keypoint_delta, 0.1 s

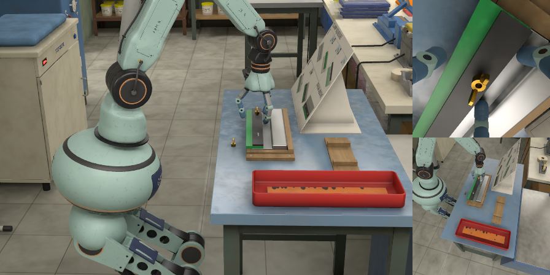R 150 721 1876, -4 100 2, 100 4 -6, 79, tips 0 -48 146, 42 24 147, -40 23 146. Base. Camera 758, -1 39 92, 100 2 0

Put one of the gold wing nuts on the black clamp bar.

R498496500509502500500499500t500500500i500500500m500500500 B500500500
